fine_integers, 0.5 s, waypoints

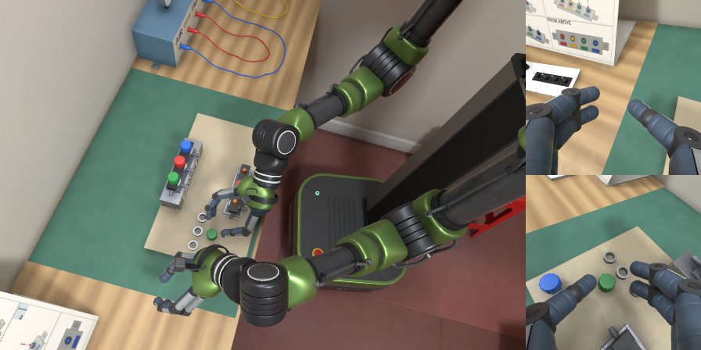R 543 236 77, 66 42 -62, 68 -69 25, 35, tips 0 -27 145, 12 26 146, -12 25 146. L 628 398 139, 72 25 -65, 14 -97 -21, 30, tips 0 24 146, 12 -23 146, -12 -23 147. Camera 519 484 880, -8 -42 -90, -99 -6 11
54314,23628,7723,-24695,-11793,-13120,3509,0,-2670,14527,1152,2576,14621,-1152,2522,14635,62819,39807,13911,-26425,-699,-11661,2963,0,2393,14562,1152,-2278,14623,-1152,-2282,14670

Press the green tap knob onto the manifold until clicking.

54694,24374,7088,-24733,-11713,-13149,3463,0,-2676,14523,1151,2588,14615,-1151,2474,14590,63136,40727,13955,-26411,-673,-11729,2937,0,2387,14507,1151,-2226,14627,-1152,-2343,14667
